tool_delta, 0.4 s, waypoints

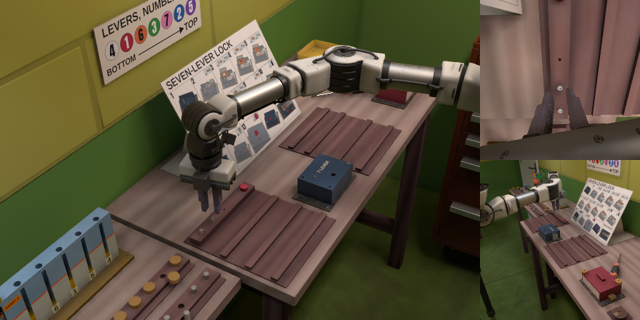R -95 830 966, 2 100 -1, 94 -2 -34, 20. Base. Camera 882, -2 59 81, 100 4 0

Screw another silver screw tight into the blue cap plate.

R501500527501500500500 B500500500
